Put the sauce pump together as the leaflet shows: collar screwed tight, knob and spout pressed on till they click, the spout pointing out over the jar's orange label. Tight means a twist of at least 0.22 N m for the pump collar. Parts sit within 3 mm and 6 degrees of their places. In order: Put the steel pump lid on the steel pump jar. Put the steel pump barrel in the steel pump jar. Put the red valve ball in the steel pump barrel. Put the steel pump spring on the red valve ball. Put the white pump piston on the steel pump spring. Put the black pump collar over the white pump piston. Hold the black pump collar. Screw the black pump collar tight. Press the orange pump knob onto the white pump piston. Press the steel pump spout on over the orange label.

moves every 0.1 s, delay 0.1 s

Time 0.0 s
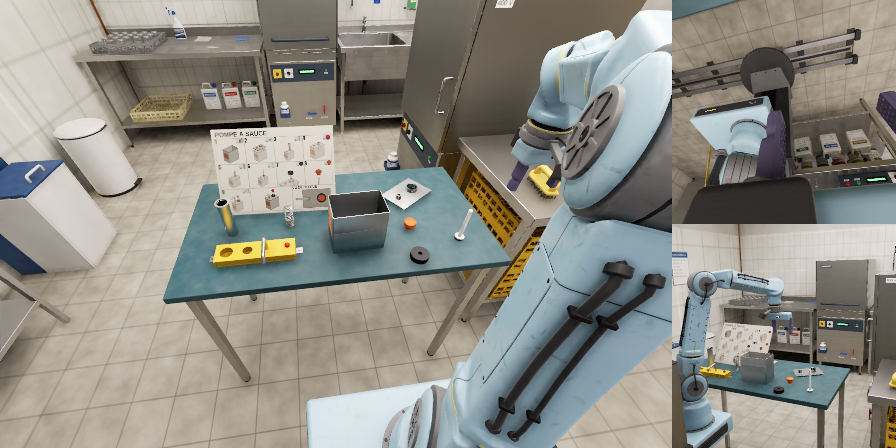C544 R587585354500600500599500512072e550524282

hold
B500497500
B500488500
B500475500
B500463500
B500453500
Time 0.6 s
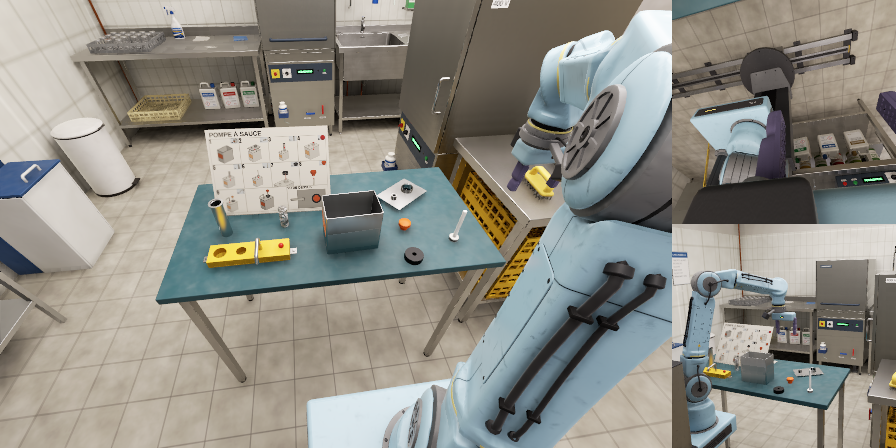C544 R587585354500600500599500512072e550524282

B500447500
B500441500
B500439500
B500439501
B499444501
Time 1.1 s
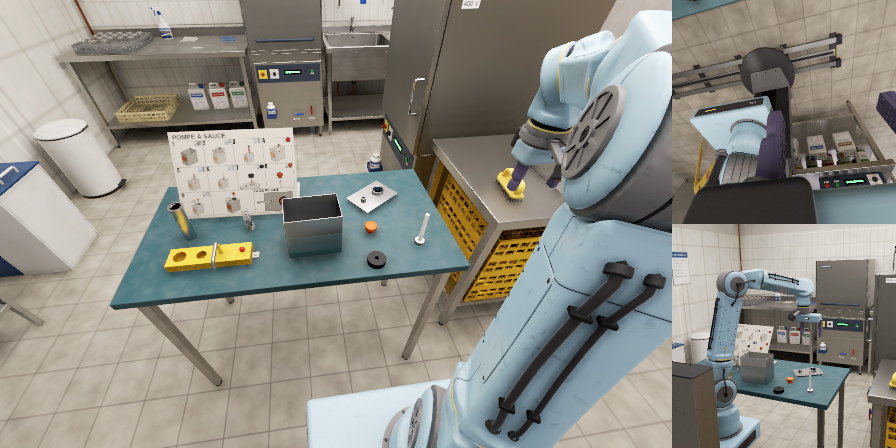C544 R587585354500600500599500512072e549524282

B499449500
B500456500
B500466500
B500477500
B500489500
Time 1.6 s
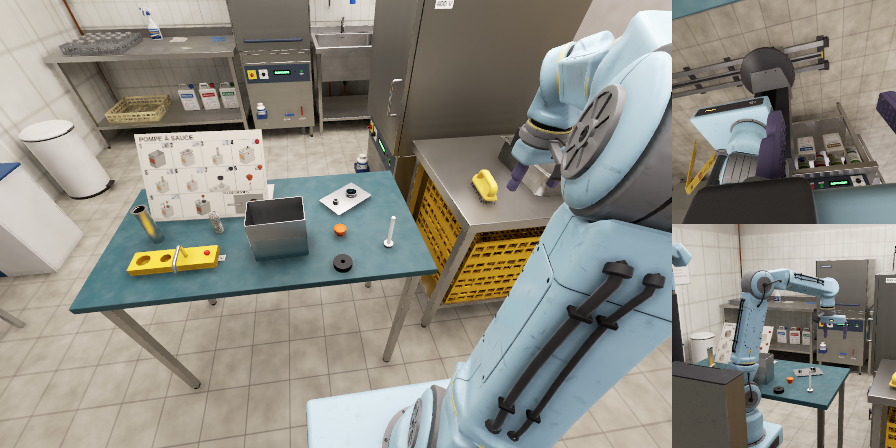C544 R586585354500600500599500512072e548524282

hold
hold
hold
hold
hold
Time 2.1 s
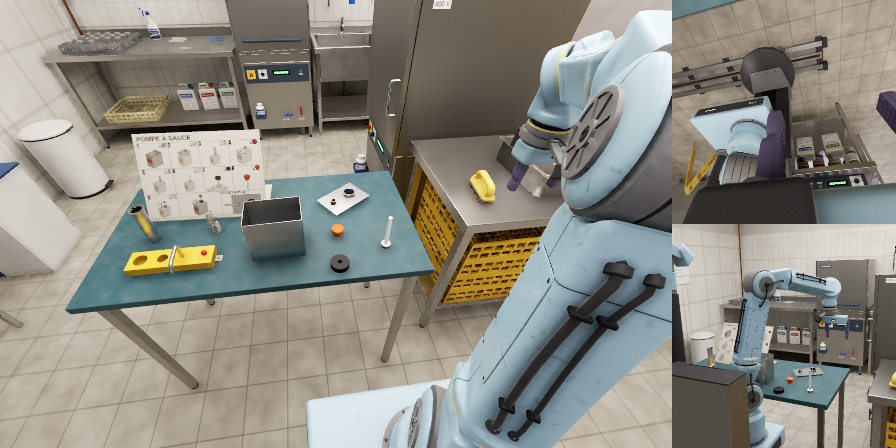C544 R587585354500600500599500512072e550524282

R493508511502508501493
R486517524504518502500
R480525533504524504500
R478528536505527505500
R477529539506529506500
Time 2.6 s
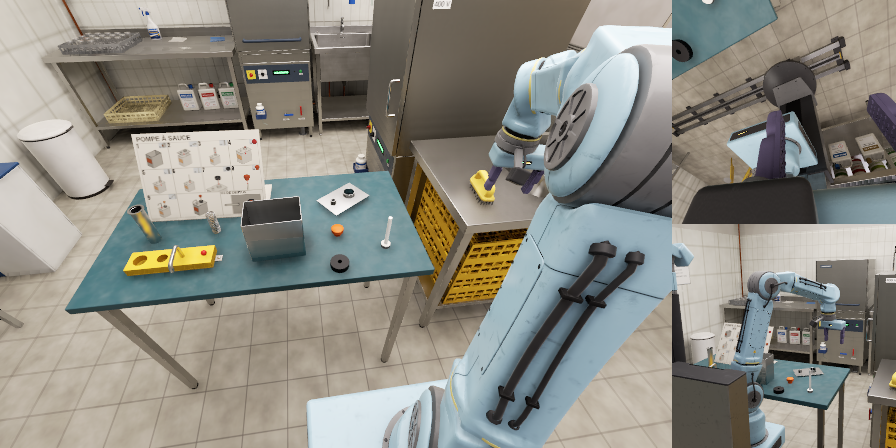C544 R580593365497600506599504484065e550525288

R476529540505530506500
R476529540505530507500
R476529540505529508500
R476528539504529509500
R476529540504529509500
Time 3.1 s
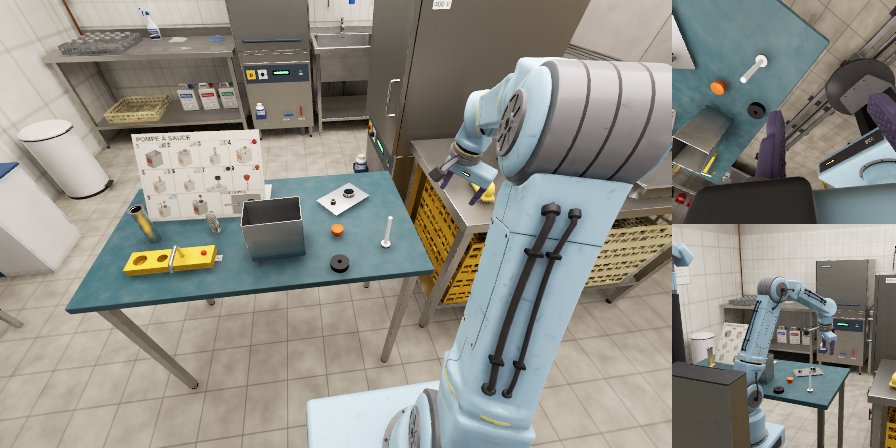C544 R566611389490598520569521431065e549532307

R476529540504529510500
R477528539503528511500
R477529540503529512500
R476529541503529512500
R476528539502527513500
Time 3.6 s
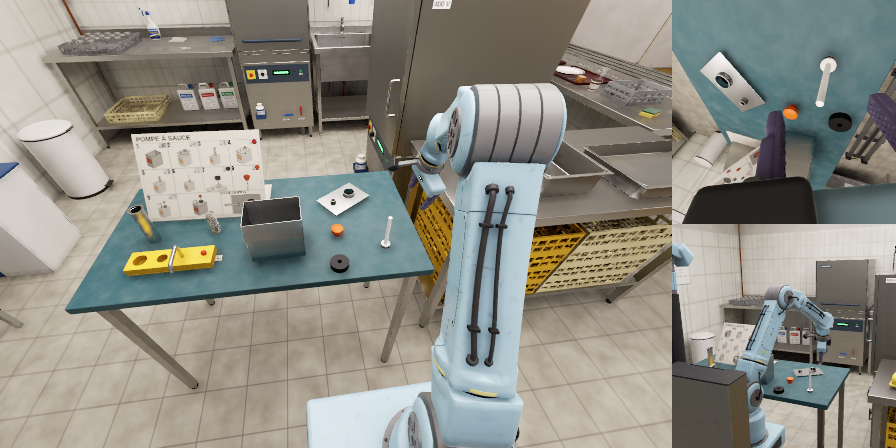C544 R555626409485594531523534409065e546540321

R477528539501527513500
R477529540501527514500
R476529540502526515500
R477528539501526516500
R477528539500526516500
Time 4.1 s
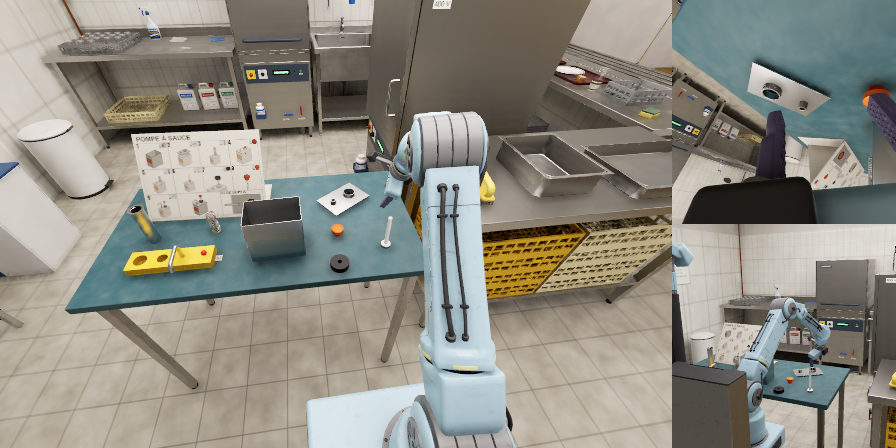C544 R541643433478587543461533414065e538559341

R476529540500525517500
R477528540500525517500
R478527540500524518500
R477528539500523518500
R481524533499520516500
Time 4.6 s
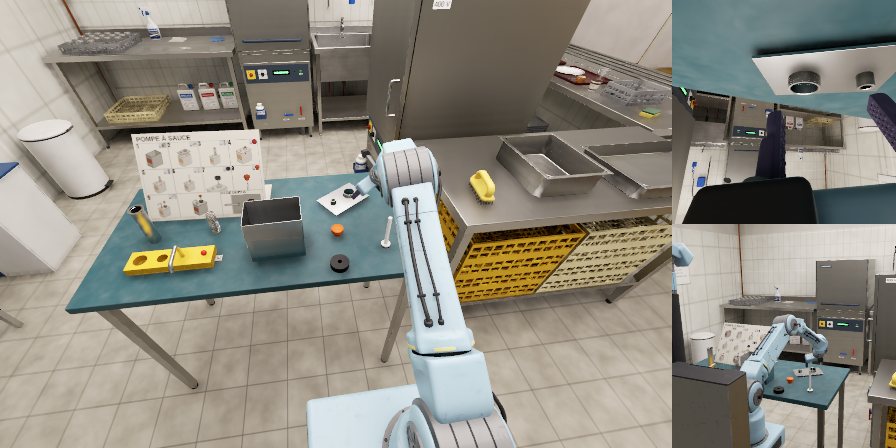C544 R528659455473580554419511443065e531583355

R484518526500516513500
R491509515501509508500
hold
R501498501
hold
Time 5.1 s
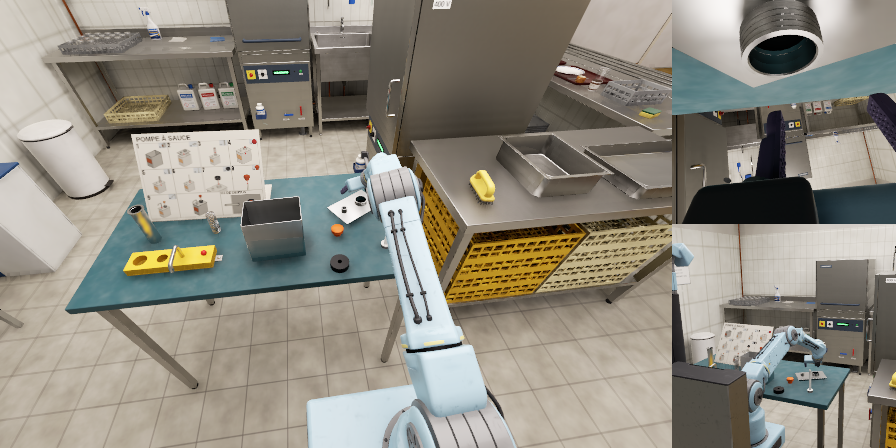C544 R524664462472577558410500456065e529592359

R501501500499498499500
R508501494496495498500
R516501488493491496500
R520501486492489495500
R518503487493489495500
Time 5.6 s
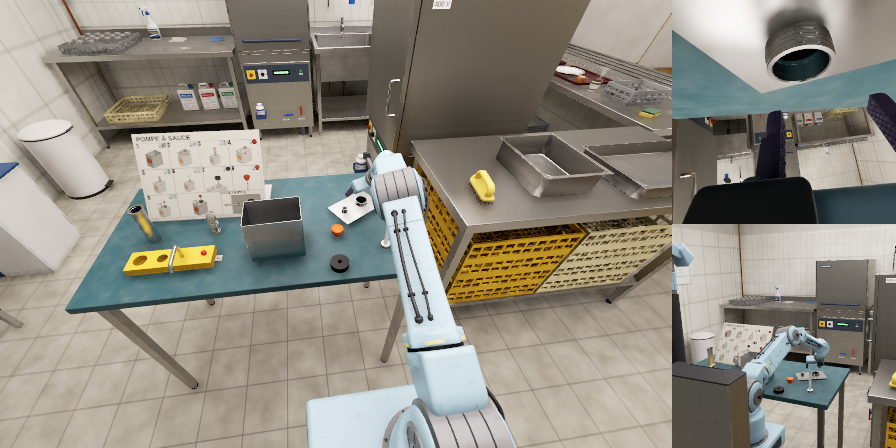C544 R530664458470583547416500446065e533592359

R510509492494491496500
R504515498496494498500
R498519503498498499500
R495517504499500499490
R494511502
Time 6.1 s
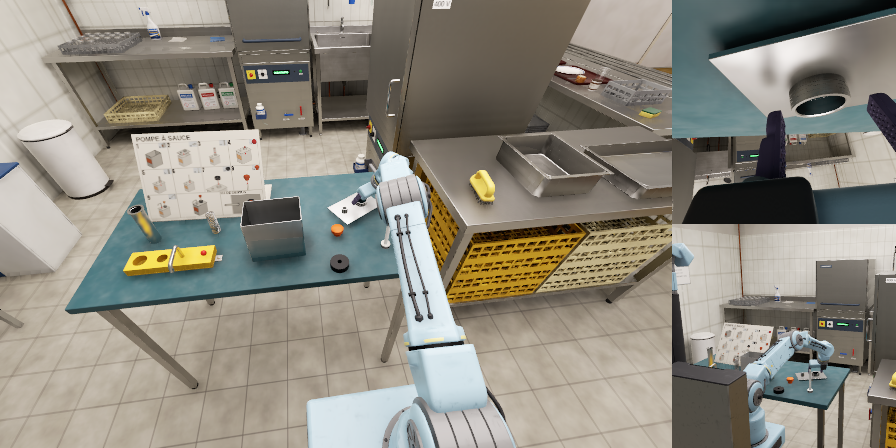C544 R531672457469587539421500438062e535600361

R496505500
hold
hold
hold
R500500500500500501496
hold
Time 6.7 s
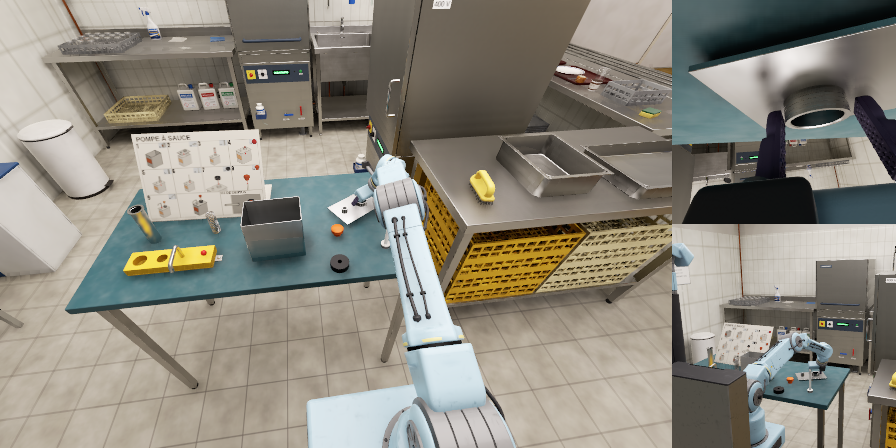C544 R530673457469587539421500438055e534601361

hold
hold
R500500500500500500460
R500500500500500500460
R500500500500500500460
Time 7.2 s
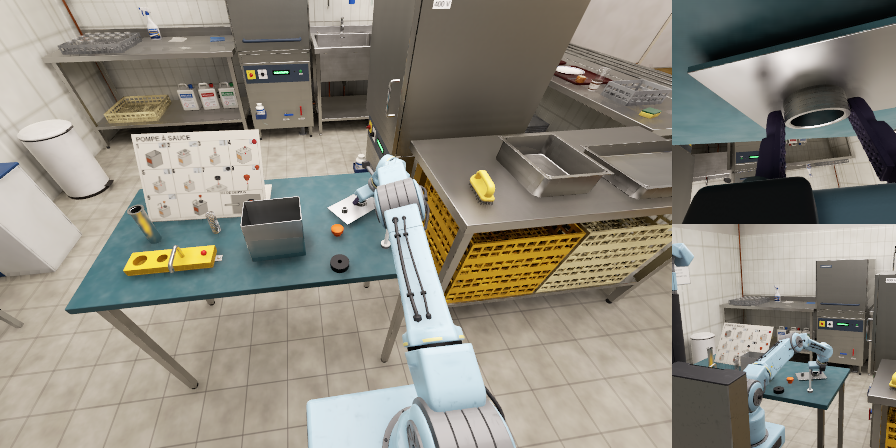C544 R530673457469587539421500438047e534601361

R500500500500500500490
R500500500500500500490
R500500500500500500490
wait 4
R500498500
R500492500e500490500
R500483500e500482500
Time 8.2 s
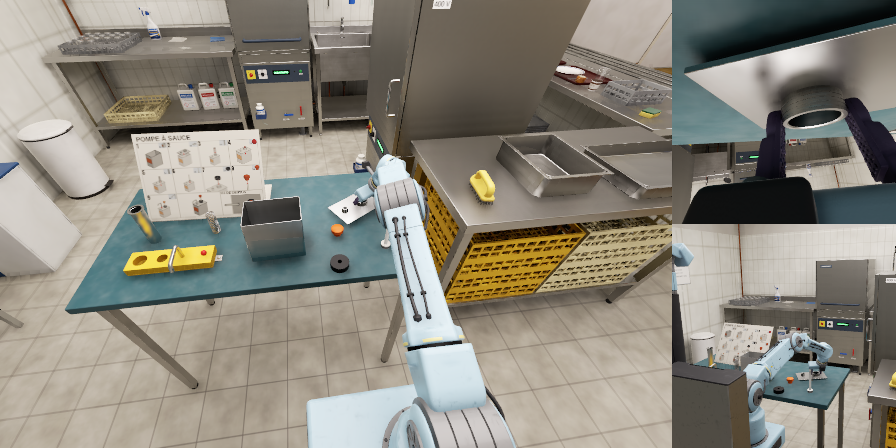C544 R530673457469587539421500438046e534601361

R500479499500500500500e501479500
R500484499e501484500
R500491500
hold
hold
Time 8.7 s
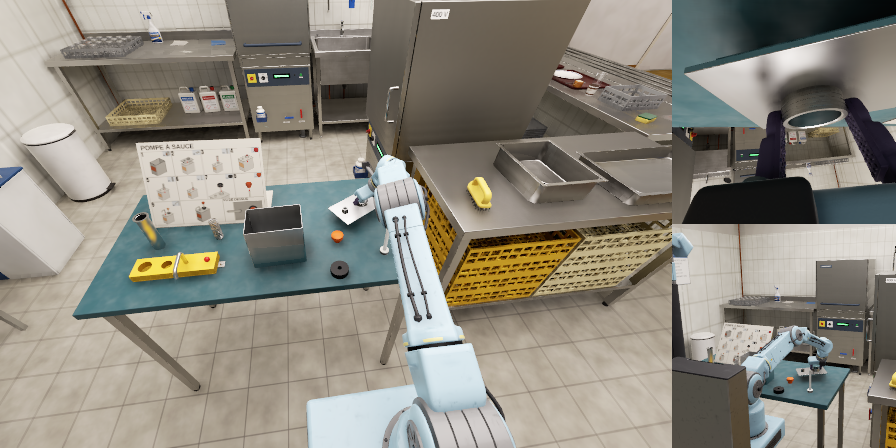C544 R530673457470587539421500438046e534601361

hold
hold
R506490492500503501500
R513481483500507501500
R518472475499510501500
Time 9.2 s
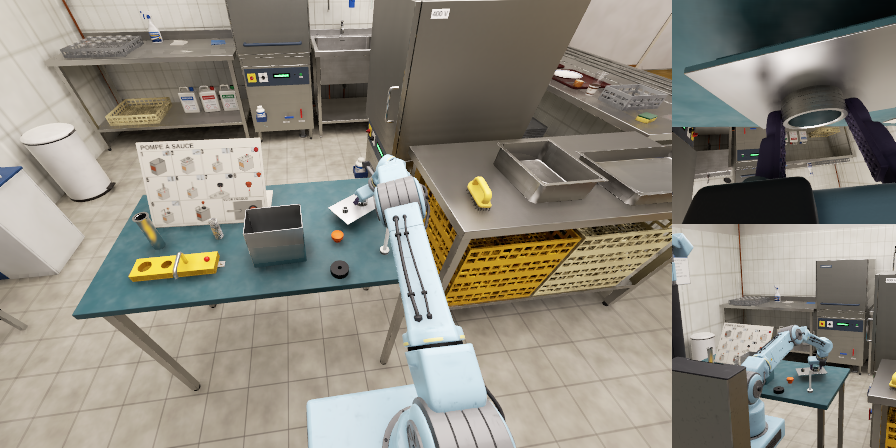C545 R531672456470587540420500440046e534597360

R521470472499512500500
R523468470499513500500
R523468469499513501500
R523468469499513501500
R523468470499513500500
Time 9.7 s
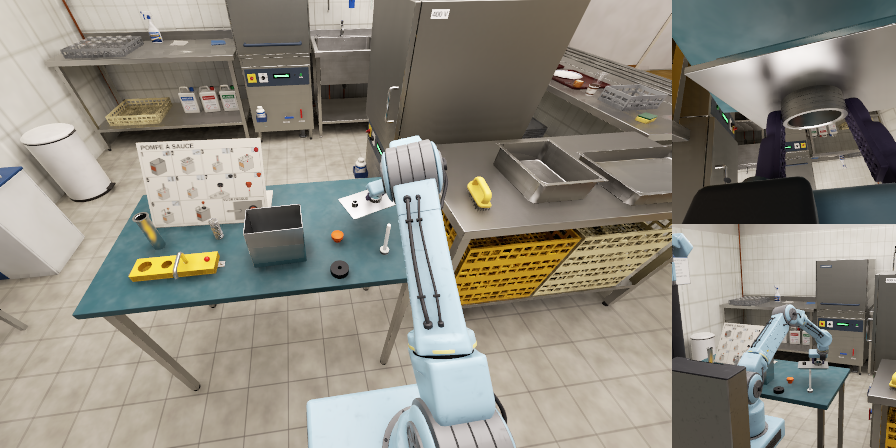C544 R544654439480587546408499461046e533567346

R523468470499513500500
R523468471499512500500
R520473475499510501500
R515480481499509501500
R508489490
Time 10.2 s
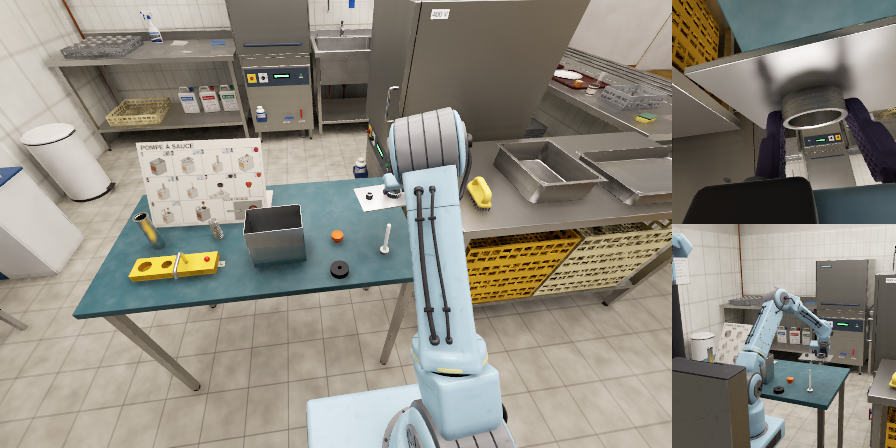C544 R554639425489587548402499480046e532553336

hold
R501499500500500500500
hold
B500501500
B500505500
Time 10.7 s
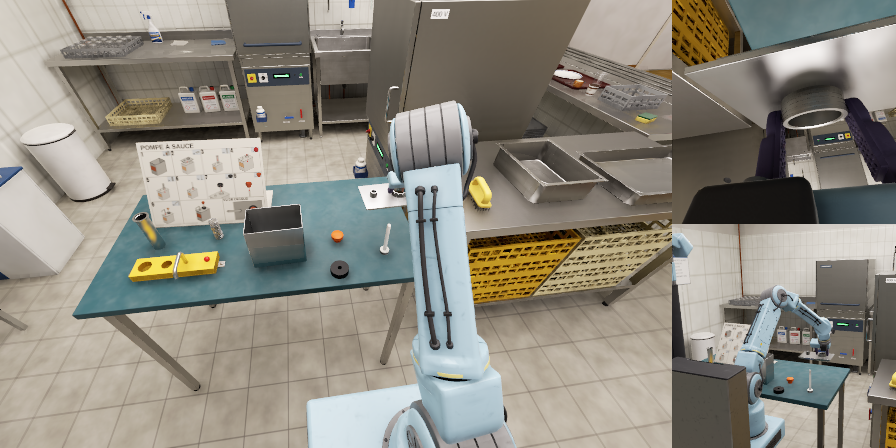C544 R556636422492587548401499485046e531551333

B500513500
B500523500
R498499500 B501531500
B501539500
B500547499
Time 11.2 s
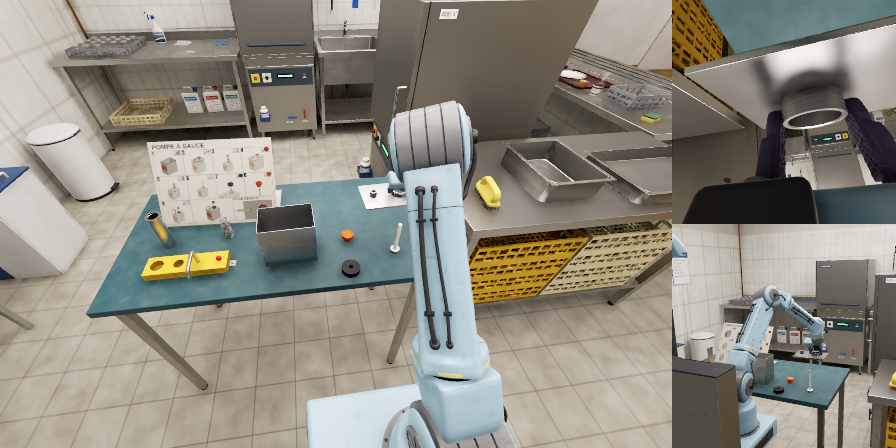C544 R556637422492587548401499484046e531551333

B500553499
B500557500
B500561500
B500564499
B500566499
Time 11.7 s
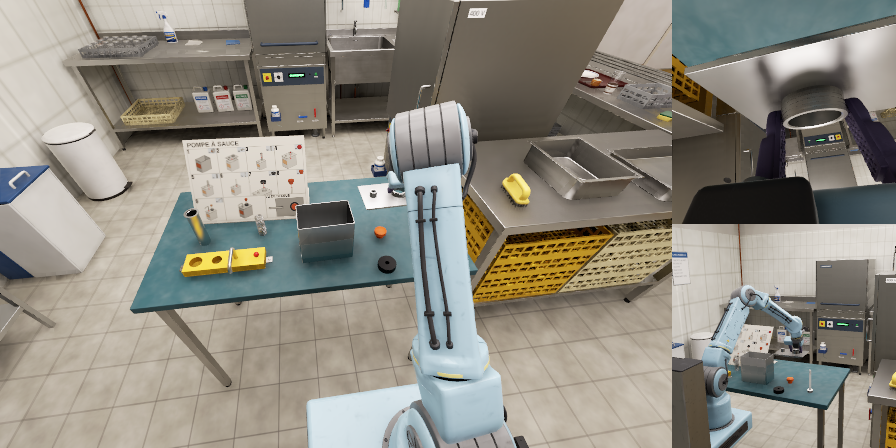C544 R556636422492587548401499484046e535551334

B500566500
B500565500
B500563500
B500558499
B500554499
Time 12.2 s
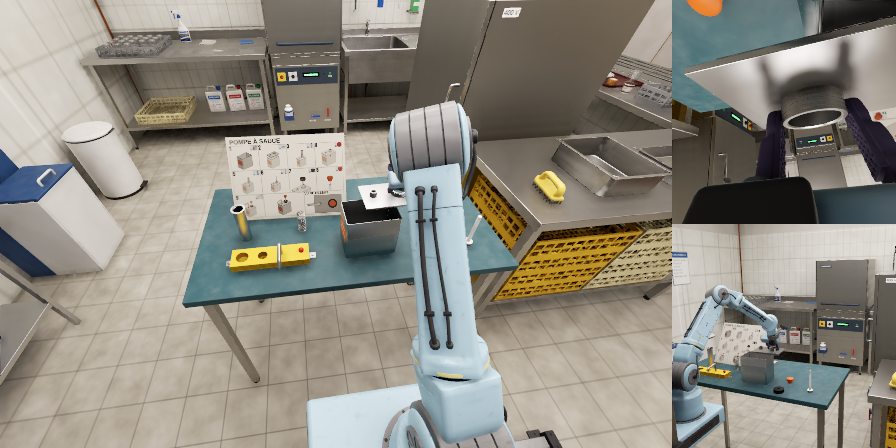C544 R556636422492587548401499485046e532551333

B500548500
B500540500
B500533500
B500524500
B500516500
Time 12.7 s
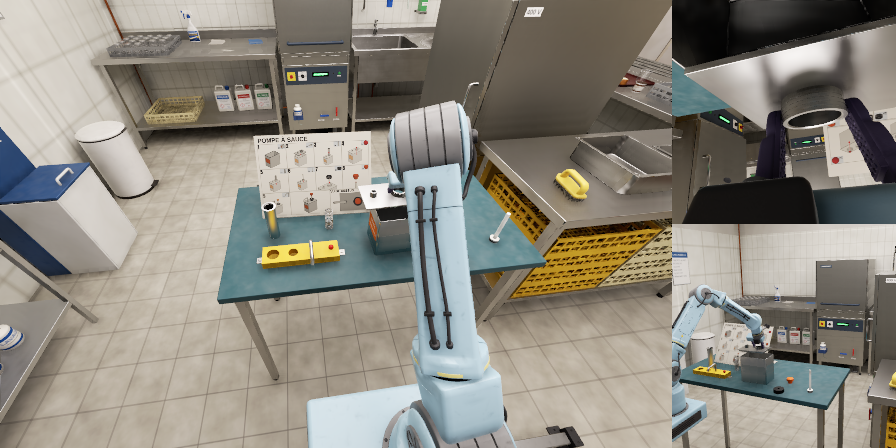C544 R556636422492587548401499485046e532551333

hold
hold
hold
hold
hold
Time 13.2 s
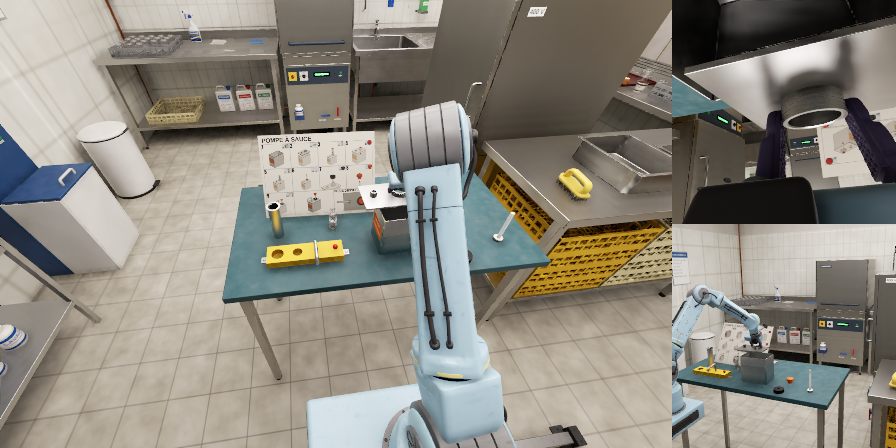C544 R556636422492587548401499485046e532551333

hold
hold
R497499499
R495499498500501501500
hold
R499499499499500501500
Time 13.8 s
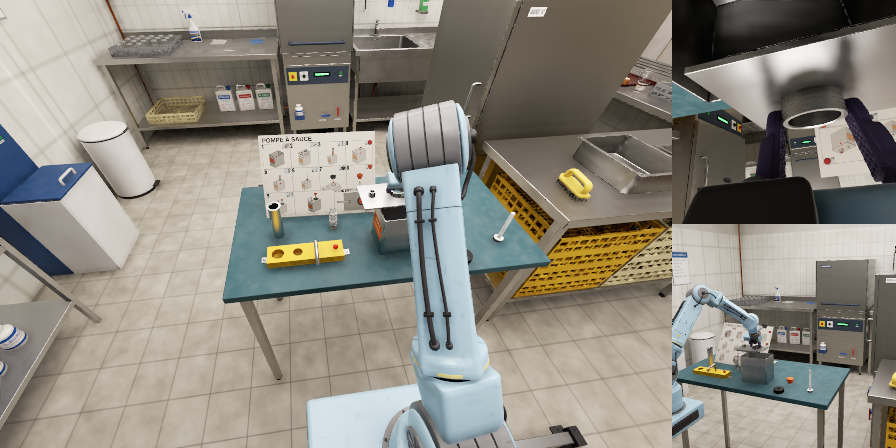C544 R555636422492587548401499485046e531551333

R500500500
hold
R502499499
R513500495
R524502490
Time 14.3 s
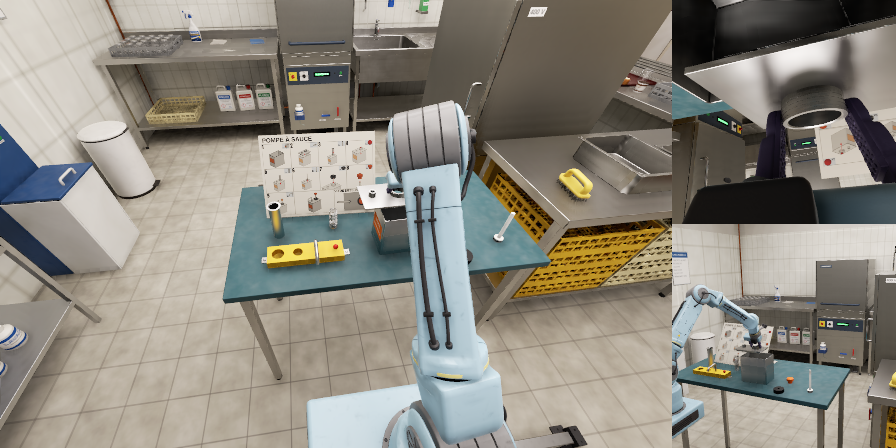C544 R557637421492588548401499485046e532551333

R529503488501500501500
R527502489
R519503492
R511504495
R505505497
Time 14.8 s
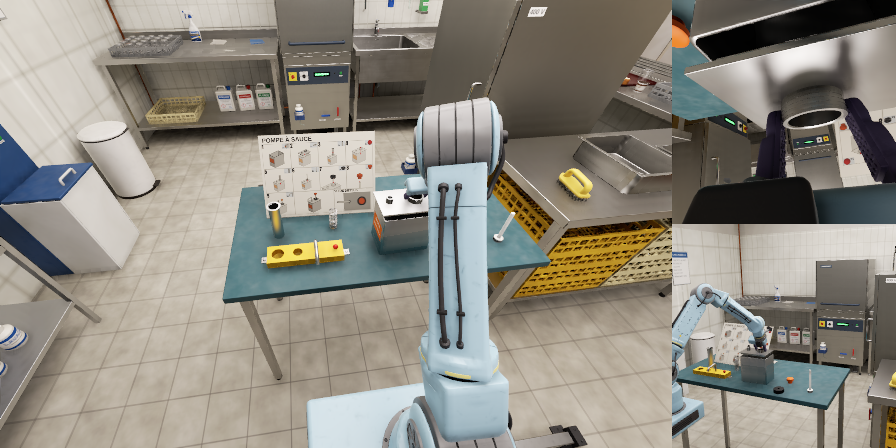C544 R569639416491587548401498485046e540549332

R503507498
R501509499
R499508500
R500505500
R500501500
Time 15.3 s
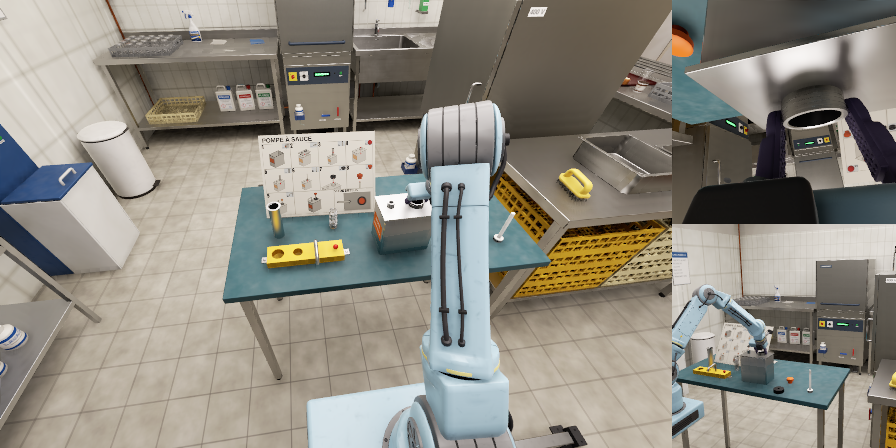C544 R570643415491587548401498485047e541550333

hold
hold
R500500500500500500512
R500497500
R499485501500499500500
R495474502499498500500
